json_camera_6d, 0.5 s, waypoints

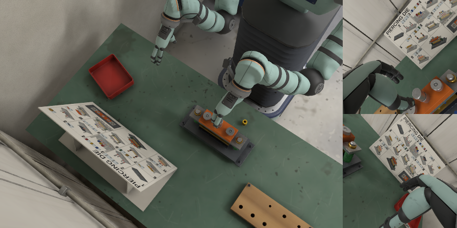R -19 -215 1260, 6 33 94, -60 76 -23, 81, tips 13 -10 103, 18 89 104, 3 90 105. L 155 5 1140, 1 39 92, 61 -74 30, 44, tips 13 -11 105, 18 -67 105, 4 -68 105. Base. Camera 1303, -6 -33 -94
{"right": {"position": [-0.019, -0.215, 1.260], "rotation": [0.794, 0.556, -0.246, -0.605, 0.762, -0.230], "gripper": 0.081, "thumb": [0.013, -0.010, 0.103], "index": [0.018, 0.089, 0.104], "middle": [0.003, 0.090, 0.105]}, "left": {"position": [0.155, 0.005, 1.140], "rotation": [-0.796, -0.554, 0.245, 0.606, -0.737, 0.301], "gripper": 0.044, "thumb": [0.013, -0.011, 0.105], "index": [0.018, -0.067, 0.105], "middle": [0.004, -0.068, 0.105]}, "base": [0.000, 0.000, 0.000]}

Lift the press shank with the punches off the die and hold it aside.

{"right": {"position": [-0.019, -0.215, 1.260], "rotation": [0.794, 0.556, -0.246, -0.605, 0.763, -0.229], "gripper": 0.081, "thumb": [0.013, -0.010, 0.103], "index": [0.018, 0.089, 0.104], "middle": [0.003, 0.090, 0.105]}, "left": {"position": [0.156, 0.021, 1.183], "rotation": [-0.796, -0.554, 0.245, 0.606, -0.737, 0.301], "gripper": 0.035, "thumb": [0.013, -0.013, 0.104], "index": [0.018, -0.066, 0.105], "middle": [0.004, -0.065, 0.104]}, "base": [0.000, 0.000, 0.000]}
